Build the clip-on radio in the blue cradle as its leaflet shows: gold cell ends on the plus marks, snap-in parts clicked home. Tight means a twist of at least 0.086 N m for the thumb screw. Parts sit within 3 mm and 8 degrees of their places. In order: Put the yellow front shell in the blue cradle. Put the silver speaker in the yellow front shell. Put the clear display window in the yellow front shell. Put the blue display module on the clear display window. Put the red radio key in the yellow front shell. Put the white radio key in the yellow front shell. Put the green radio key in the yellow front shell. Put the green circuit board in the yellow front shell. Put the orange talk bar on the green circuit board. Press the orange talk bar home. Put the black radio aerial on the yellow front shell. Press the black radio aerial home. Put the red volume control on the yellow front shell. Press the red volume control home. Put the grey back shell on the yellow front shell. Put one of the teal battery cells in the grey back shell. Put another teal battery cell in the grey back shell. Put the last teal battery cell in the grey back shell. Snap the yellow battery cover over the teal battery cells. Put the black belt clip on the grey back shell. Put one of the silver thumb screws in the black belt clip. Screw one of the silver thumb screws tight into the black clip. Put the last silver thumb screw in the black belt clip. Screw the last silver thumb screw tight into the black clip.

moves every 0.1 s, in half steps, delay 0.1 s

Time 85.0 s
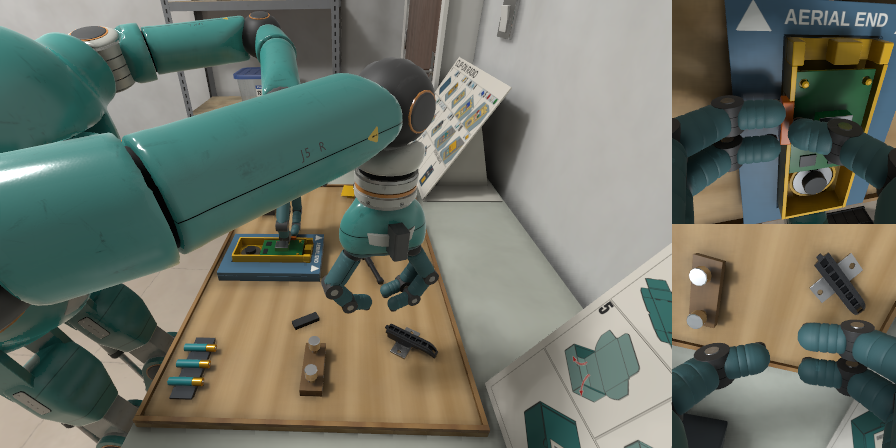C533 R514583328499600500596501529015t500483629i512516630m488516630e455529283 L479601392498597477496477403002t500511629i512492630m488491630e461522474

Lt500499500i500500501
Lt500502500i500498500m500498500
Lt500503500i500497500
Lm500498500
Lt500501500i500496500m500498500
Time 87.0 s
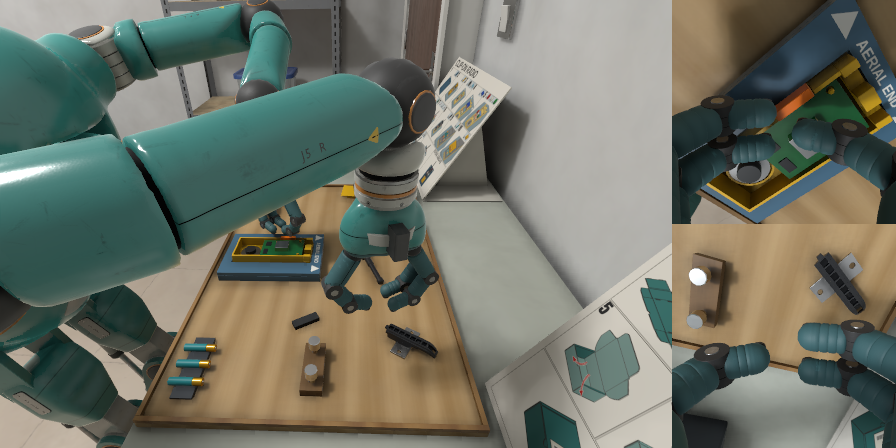C533 R514583328499600500596501529015t500483629i512516630m488516630e455529283 L477598391507600494578491439009t500513629i512488631m488488631e464515464

L494500498505422512500
L494500498502442507500
L496500501501466504500
L498500499501484502500
L500500500
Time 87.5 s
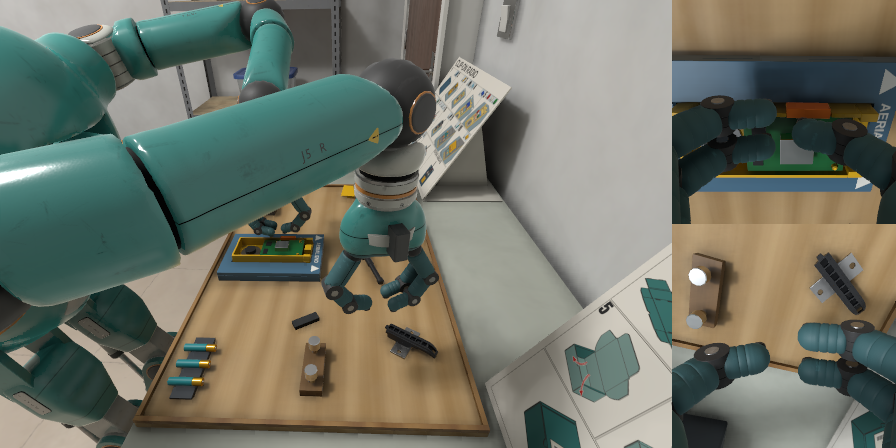C533 R514583328499600500596501529015t500483629i512516630m488516630e455529283 L475598391501600500600499495009t500513629i512488631m488488631e465514461

hold
hold
L502506501t500505500i500495500m500495500
L502512501
L500514500
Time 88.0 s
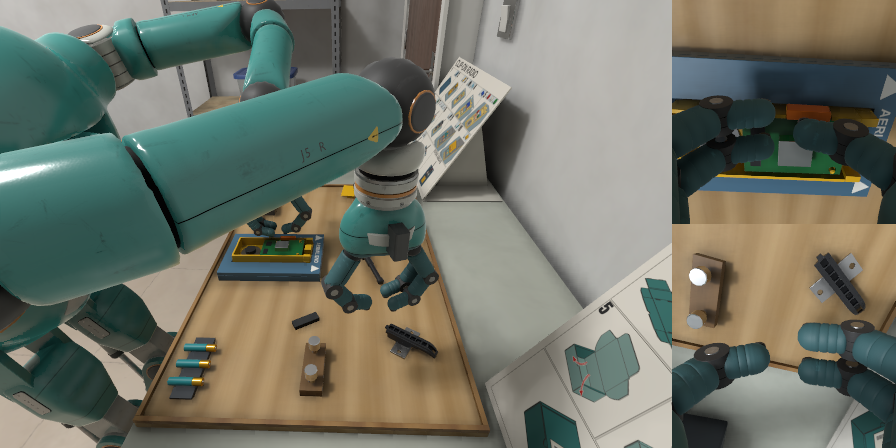C533 R514583328499600500596501529015t500483629i512516630m488516630e455529283 L475599391500600501600500497013t500516629i512486631m488486631e465515460

L500510500
L500510500
L500512500
L500516500
L500522500
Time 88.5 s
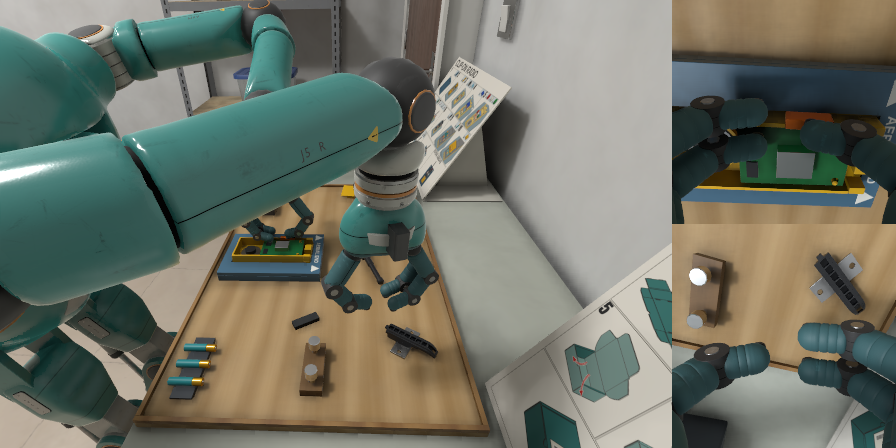C533 R514583328499600500596501529015t500483629i512516630m488516630e455529283 L475601391501600501600499497018t500518628i512483631m488483631e466516460

L498526501t500501502
L498532501t500502503m500499501
L496534501t500502505
L496534501t500503506m500499503
Lt500504507m500498504
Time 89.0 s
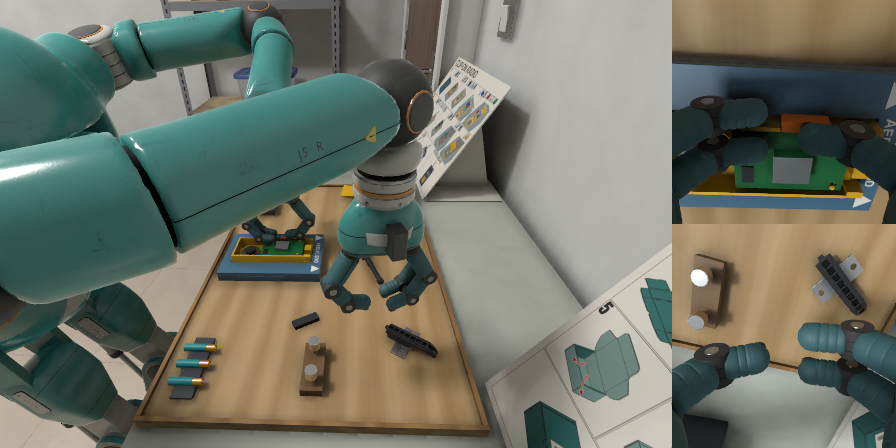C533 R514583328499600500596501529015t500483629i512516630m488516630e455529283 L476602391502600500600498497016t500516625i512483631m488484627e466517460

Lt500505508m500497505
Lt500506509m500496506
L493530502
L493522502t500507510m500494507
L493514502t500508511
L494502500t500509511m500493507
